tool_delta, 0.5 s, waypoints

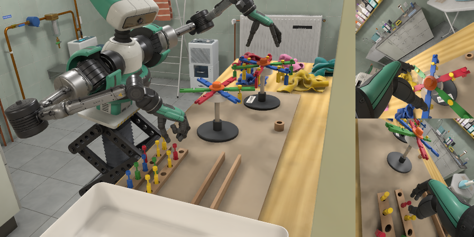R -48 535 952, 0 100 0, 94 0 34, 21, tips 15 29 124, 24 65 125, 6 65 125, -10 40 66, -22 39 59. L 324 374 1401, 0 100 -1, -97 0 25, 96, tips 15 12 123, 21 -106 124, 4 -106 125, -13 -107 122, -28 -104 102. Base. Camera 640, -3 44 90, 100 7 0

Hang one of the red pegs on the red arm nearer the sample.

R500500521500501500501t500500500i500499500r500500500l500500500 L500500500 B500500500
